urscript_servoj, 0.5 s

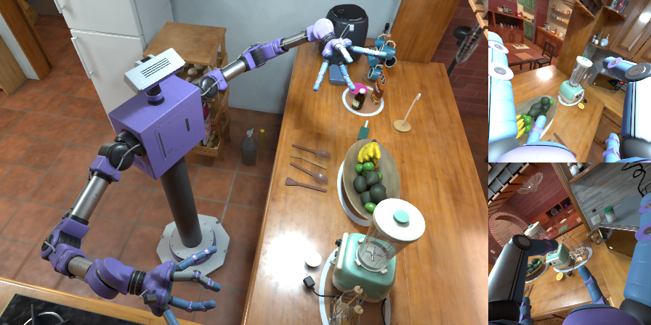R joints 31 70 99 -93 57 -51, 698 -452 1386, 85 49 -19, -5 -29 -95, 64, tips 0 -44 179, 146 0 157, 0 40 179, -146 0 157. L joints 36 86 90 -70 68 -78, 618 514 1496, 80 -57 -19, -11 -45 89, 168, tips 0 94 179, 143 0 160, 0 -93 179, -144 0 159. Camera 929 -616 2275, -38 51 -77, 80 60 0
servoj([0.5443, 1.2191, 1.7206, -1.6280, 0.9966, -0.8917]) # right
rq_move(171) # right
set_thumb([0.000, -0.044, 0.179]) # right
set_index([0.146, 0.000, 0.157]) # right
set_middle([0.000, 0.040, 0.179]) # right
set_ring([-0.146, 0.000, 0.157]) # right
servoj([0.6263, 1.5062, 1.5622, -1.2183, 1.1903, -1.3654]) # left
rq_move(36) # left
set_thumb([0.000, 0.094, 0.179]) # left
set_index([0.143, 0.000, 0.160]) # left
set_middle([0.000, -0.093, 0.179]) # left
set_ring([-0.144, 0.000, 0.159]) # left

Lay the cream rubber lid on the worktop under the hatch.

servoj([0.4250, 0.9619, 1.7063, -1.3973, 0.6667, -0.9231]) # right
rq_move(206) # right
set_thumb([0.000, -0.041, 0.179]) # right
set_index([0.146, 0.000, 0.158]) # right
set_middle([0.000, 0.041, 0.179]) # right
set_ring([-0.146, 0.000, 0.158]) # right
servoj([0.5726, 1.3113, 1.5276, -1.0283, 0.9365, -1.3624]) # left
set_index([0.147, 0.000, 0.156]) # left
set_ring([-0.147, 0.000, 0.157]) # left
